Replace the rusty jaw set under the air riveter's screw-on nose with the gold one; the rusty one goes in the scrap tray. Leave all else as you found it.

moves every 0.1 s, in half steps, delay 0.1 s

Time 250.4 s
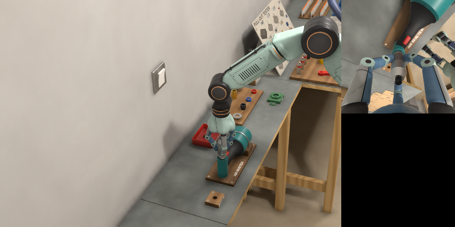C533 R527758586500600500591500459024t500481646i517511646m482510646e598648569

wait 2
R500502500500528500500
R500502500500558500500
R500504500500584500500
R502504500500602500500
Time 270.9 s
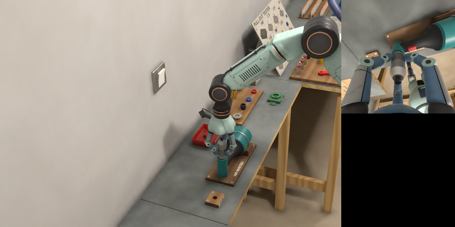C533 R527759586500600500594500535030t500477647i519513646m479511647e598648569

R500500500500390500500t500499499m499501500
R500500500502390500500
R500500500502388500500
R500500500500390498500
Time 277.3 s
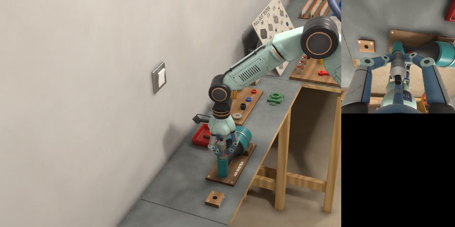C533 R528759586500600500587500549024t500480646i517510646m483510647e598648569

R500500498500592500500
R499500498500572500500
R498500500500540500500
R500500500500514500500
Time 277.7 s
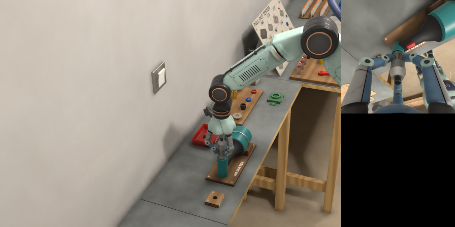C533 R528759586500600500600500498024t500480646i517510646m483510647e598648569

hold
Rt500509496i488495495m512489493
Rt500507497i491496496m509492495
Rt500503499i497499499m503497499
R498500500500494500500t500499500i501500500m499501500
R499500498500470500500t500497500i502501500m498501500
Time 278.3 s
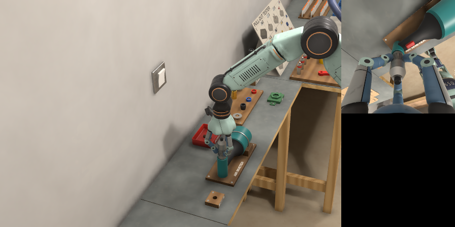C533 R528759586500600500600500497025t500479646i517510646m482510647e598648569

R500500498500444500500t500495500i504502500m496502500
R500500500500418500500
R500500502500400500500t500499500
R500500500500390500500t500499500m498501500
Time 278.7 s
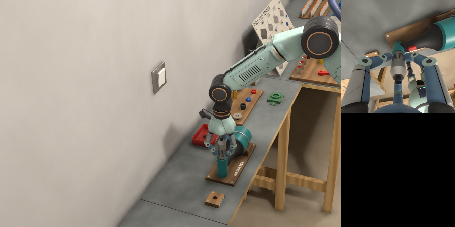C533 R527759586500600500593500536033t500474646i521512646m478512647e598648569

R500500500502388500500i501500500
R500500500502388499500i501500500m499501499
R500500500500388498500
R500500500500390500500i501501500
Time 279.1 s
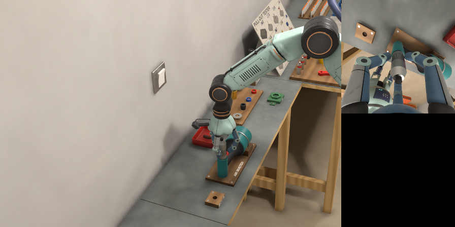C533 R527759586500600500527500596036t500473646i522513646m477513647e598648569

R500500500500388500500
R500500500500386498500
R500500500500388498500
R500500500500390500500
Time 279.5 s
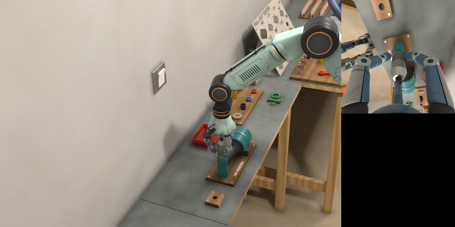C533 R527759586500600500446500584037t500473646i523514646m476513646e598648569

R500500500500388500500
R500500500502388500500
R500500500502394500500
R500500500500406498500
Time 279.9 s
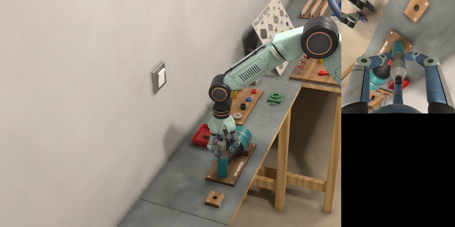C533 R527759586500600500401500517037t500473646i523514646m476513646e598648569

R500500500500426498500
R500500500500460500500
hold
hold
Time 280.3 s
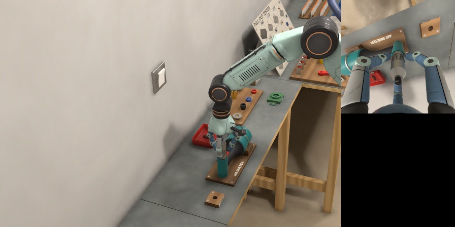C533 R528759586500600500404500472037t500473646i523514646m476513646e598648569

Rt500505500i496497500m504498500
hold
hold
Rt500505500i496498500m504498500
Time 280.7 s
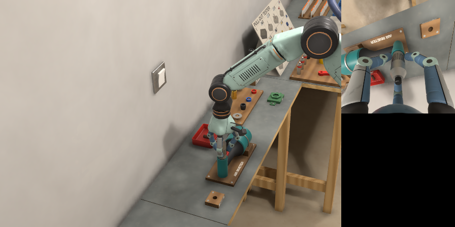C533 R528759586500600500404500473030t500478646i520511646m479512646e598648569

R500500500500502500500i496498500m504498500
R500500500500506500500t500499500i498499500m500501500
R500500500500528500500t500507496i490494495m509495495
R500502500500554500500t500515492i481489488m519489489
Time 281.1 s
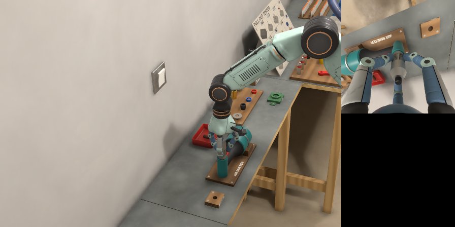C533 R528759586500600500403500478027t500479647i519510647m481512647e598648569

R500500500500578500500t500516492i480490488m519488489
R500500500500592500500t500514494i481491490m517489491
R500500500500590502500t500515494i480491489m518488490
R500498500500578502500t500517492i478489487m521487488
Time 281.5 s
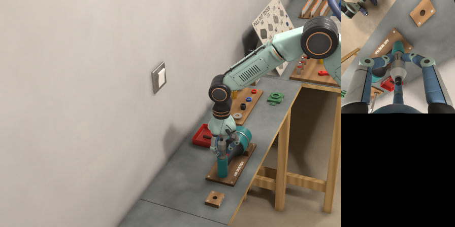C533 R528759586500600500407500536024t500481645i518509646m482511645e598648569

R500498502500562500500t500518491i476488485m522486486
R500500502500550500500
R500498500500542502500t500519490i474488484m523485485
R500498500500540502500
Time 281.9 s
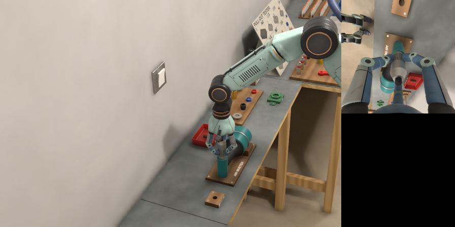C533 R527759586500600500432500573023t500481646i517509646m482511645e598648569

R500500502500542500500
R500498502500542500500
R500498500500542500500
R502498500500540500500
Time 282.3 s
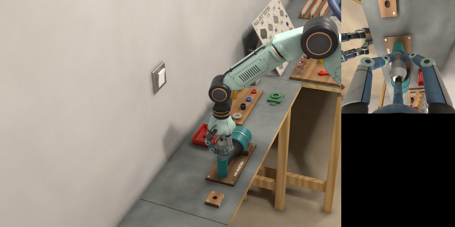C533 R527759586500600500454500589023t500481646i517509646m482510645e598648569

R502498500500540500500
R500498502500542502500
R500498502500542502500
R500498500500542500500i472490484m522483485
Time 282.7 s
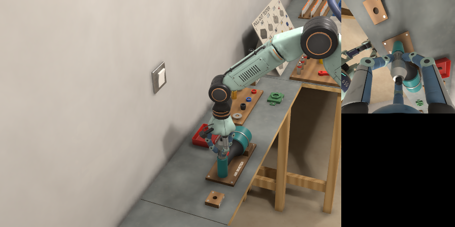C533 R527759586500600500484500599023t500481646i518508646m483511645e598648569

R500498500500542500500
R500498500500540500500i471493483m520480485
R502498500500530500500i471494484m519478485
R502498500500520500500
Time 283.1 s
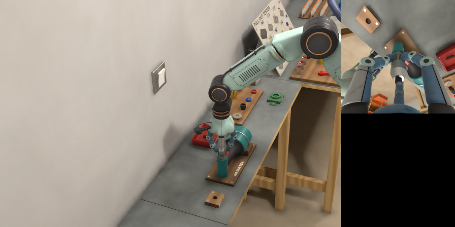C533 R527759586500600500517500599023t500481646i519506646m485514645e598648569

R502498500500516500500i470496484m518476485
R502498500500514500500
R502498500500514500500m517475485
R502498500500514500500
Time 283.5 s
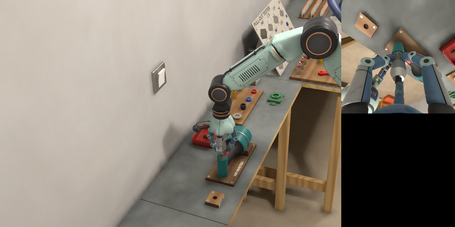C533 R527759586500600500527500596023t500481646i518506646m485514645e598648569

R502498500500516500500i470497484m516474485
R500500500500496500500
hold
Ri471496484m517474484
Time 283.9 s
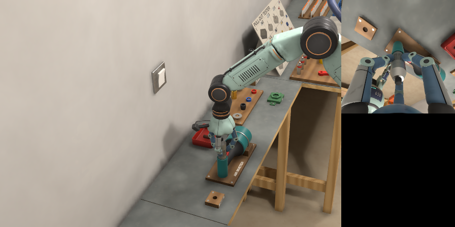C533 R527759586500600500529500596023t500481646i516509646m484513645e598648569

hold
hold
R502500499500514500500t501522488i470493482m520473482
R502500499500524500500t501523487i469491480m521472480
R502500499500518500500t501524487m522471479
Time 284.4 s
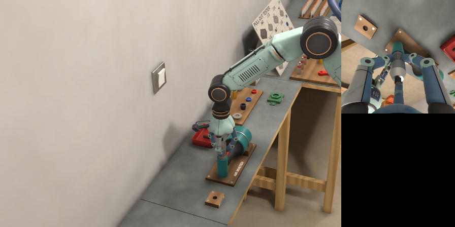C533 R527759586500600500534500594023t500481646i516510645m484512645e598648569

Rt501524487
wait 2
Rt500513494i484494492m513484491
R502500499500502500500t500499500i499500500m501500500
Rt500498500i501501500m498501500
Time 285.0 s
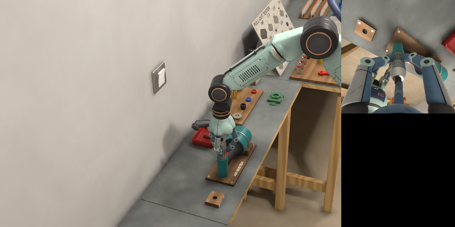C533 R527759586500600500538500592024t500480646i518509646m484513646e598648569

R500498500500500500500t500496500i502503500m496501500
R500488500500494500500t500490500i508507500m489503500
R500472500500488500500t500483500i515511499m483507500
R500448498500480500500t500487500i513508500m487505500
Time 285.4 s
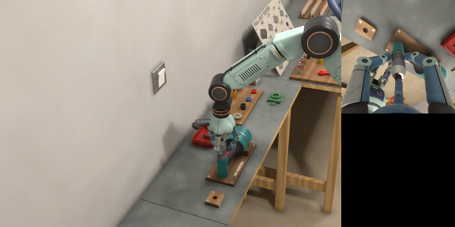C533 R527758586500600500535500594038t500472646i523513646m477515646e598647569

R502428499502470500500t500493500i508504500m493503500
R509418496504462507500m498500501
R518414494508460518500
R533418490516460535500
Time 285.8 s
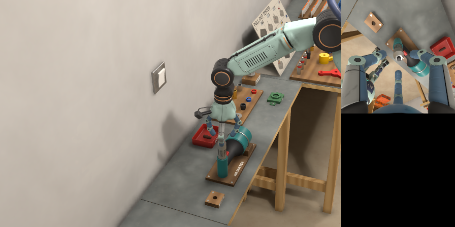C533 R529739585492600503508498600060t500462646i533519646m467519647e610638565

R542426488521460547500
R547430485526462552500
R545440486529468549500
R532458489524476537500
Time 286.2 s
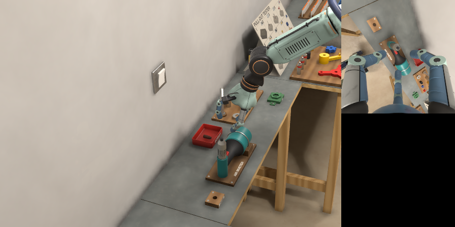C533 R537724583455588513485477596060t500462646i533519646m467519647e640627558

R518476494515486522500
R506490500506494510500
hold
R500500500
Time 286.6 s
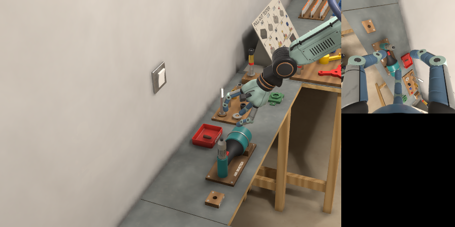C533 R540720582444582515481469593060t500462646i533519646m467519647e648626556

hold
hold
hold
hold
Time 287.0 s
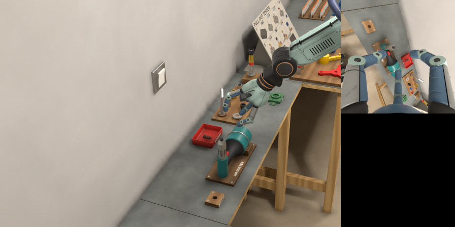C533 R540720582445582515481470593060t500462646i533519646m467519647e648626556

hold
hold
hold
hold
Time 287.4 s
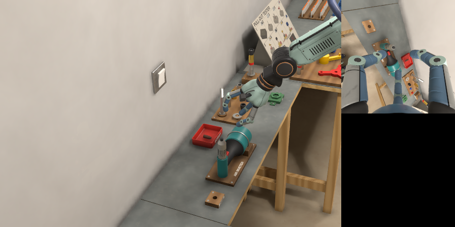C533 R540720582445582515481470593060t500462646i533519646m467519647e648626556

done
